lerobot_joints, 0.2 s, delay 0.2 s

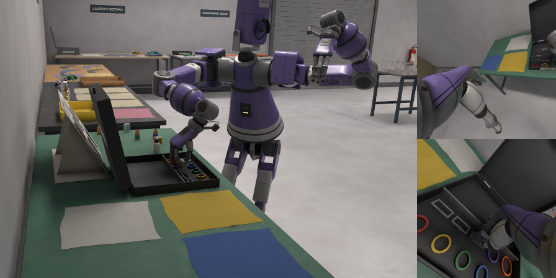R joints 109 17 -99 86 57 -99 108, 545 -76 48, -17 -9 -98, 75 -66 -7, 7, tips 15 33 125, 24 56 126, 5 54 125, -10 43 55. L joints 39 91 37 121 98 -102 32, 351 364 384, 0 0 -100, -100 0 0, 96, tips 15 12 123, 21 -106 124, 4 -106 125, -13 -107 122. Torso joints 436. Base. Camera 1854 599 556, -88 -38 -27, -41 91 3
{"right_j1.pos": 108.6, "right_j2.pos": 17.0, "right_j3.pos": -99.1, "right_j4.pos": 86.2, "right_j5.pos": 56.5, "right_j6.pos": -99.5, "right_j7.pos": 108.4, "right_grip.pos": 8, "right_thumb_x.pos": 15.1, "right_thumb_y.pos": 32.5, "right_thumb_z.pos": 124.5, "right_index_x.pos": 24.0, "right_index_y.pos": 56.3, "right_index_z.pos": 125.5, "right_middle_x.pos": 5.4, "right_middle_y.pos": 53.7, "right_middle_z.pos": 124.7, "right_ring_x.pos": -10.2, "right_ring_y.pos": 43.0, "right_ring_z.pos": 55.3, "left_j1.pos": 39.5, "left_j2.pos": 90.8, "left_j3.pos": 36.8, "left_j4.pos": 120.9, "left_j5.pos": 97.9, "left_j6.pos": -101.5, "left_j7.pos": 32.0, "left_grip.pos": 100, "left_thumb_x.pos": 15.0, "left_thumb_y.pos": 12.0, "left_thumb_z.pos": 123.1, "left_index_x.pos": 21.1, "left_index_y.pos": -105.7, "left_index_z.pos": 124.2, "left_middle_x.pos": 4.0, "left_middle_y.pos": -106.2, "left_middle_z.pos": 125.3, "left_ring_x.pos": -12.6, "left_ring_y.pos": -106.9, "left_ring_z.pos": 121.5, "t1.pos": 436.1, "forward.pos": 0.0, "left.pos": 0.0, "turn_left.pos": 0.0}

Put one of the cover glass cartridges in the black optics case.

{"right_j1.pos": 108.3, "right_j2.pos": 16.9, "right_j3.pos": -99.2, "right_j4.pos": 86.0, "right_j5.pos": 56.3, "right_j6.pos": -99.3, "right_j7.pos": 108.4, "right_grip.pos": 0, "right_thumb_x.pos": 14.6, "right_thumb_y.pos": 46.4, "right_thumb_z.pos": 120.3, "right_index_x.pos": 23.3, "right_index_y.pos": 52.6, "right_index_z.pos": 124.3, "right_middle_x.pos": 5.1, "right_middle_y.pos": 45.3, "right_middle_z.pos": 120.4, "right_ring_x.pos": -10.2, "right_ring_y.pos": 42.6, "right_ring_z.pos": 55.7, "left_j1.pos": 39.5, "left_j2.pos": 90.8, "left_j3.pos": 36.8, "left_j4.pos": 120.9, "left_j5.pos": 97.9, "left_j6.pos": -101.5, "left_j7.pos": 32.0, "left_grip.pos": 100, "left_thumb_x.pos": 15.0, "left_thumb_y.pos": 12.0, "left_thumb_z.pos": 123.1, "left_index_x.pos": 21.1, "left_index_y.pos": -105.7, "left_index_z.pos": 124.2, "left_middle_x.pos": 4.0, "left_middle_y.pos": -106.2, "left_middle_z.pos": 125.3, "left_ring_x.pos": -12.6, "left_ring_y.pos": -106.9, "left_ring_z.pos": 121.5, "t1.pos": 436.2, "forward.pos": 0.0, "left.pos": -0.3, "turn_left.pos": 0.0}
